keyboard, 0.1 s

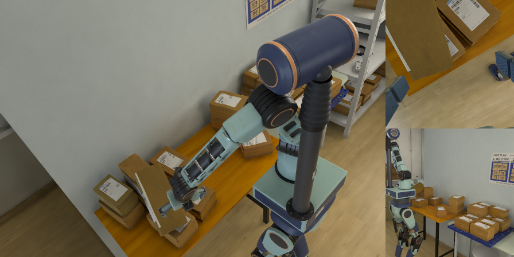R -198 983 623, -18 92 34, 90 2 43, 138. Base. Camera 2027, -11 68 72, 99 16 0

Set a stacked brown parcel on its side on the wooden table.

B 0 8 0.0
